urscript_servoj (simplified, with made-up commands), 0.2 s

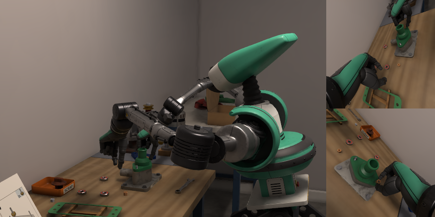R joints 134 41 -116 124 -108 59 -106, 488 -53 88, -3 0 -100, 96 26 -2, 6, tips 15 32 124, 15 63 125, 7 44 65, -10 41 58, -22 40 52. L joints 129 76 -105 119 102 -59 -3, 493 215 137, 1 0 -100, -71 70 0, 15, tips 15 -26 124, 15 -68 126, 6 -44 74, -10 -40 66, -21 -39 59. Torso joints 165. Base. Camera -103 1554 575, 31 -94 -17, -95 -31 1
right: servoj([2.3446, 0.7231, -2.0207, 2.1609, -1.8865, 1.0369, -1.8490])
right: rq_move(239)
right: set_thumb([0.015, 0.032, 0.124])
right: set_index([0.015, 0.063, 0.125])
right: set_middle([0.007, 0.044, 0.065])
right: set_ring([-0.010, 0.041, 0.058])
right: set_little([-0.022, 0.040, 0.052])
left: servoj([2.2598, 1.3245, -1.8326, 2.0697, 1.7758, -1.0291, -0.0452])
left: rq_move(216)
left: set_thumb([0.015, -0.026, 0.124])
left: set_index([0.015, -0.068, 0.126])
left: set_middle([0.006, -0.044, 0.074])
left: set_ring([-0.010, -0.040, 0.066])
left: set_little([-0.021, -0.039, 0.059])
set_torso([0.165])
set_base([0.000, 0.000, 0.0000])

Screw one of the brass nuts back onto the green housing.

right: servoj([2.2926, 0.8317, -1.9960, 2.1174, -1.6952, 0.8180, -2.4564])
right: rq_move(243)
right: set_index([0.016, 0.060, 0.124])
right: set_ring([-0.010, 0.041, 0.057])
right: set_little([-0.022, 0.041, 0.053])
left: servoj([2.2605, 1.3290, -1.8324, 2.0717, 1.7761, -1.0301, -0.0477])
left: set_index([0.015, -0.067, 0.125])
left: set_middle([0.006, -0.043, 0.074])
left: set_ring([-0.010, -0.041, 0.066])
left: set_little([-0.021, -0.039, 0.060])
set_base([0.000, 0.000, 0.0002])
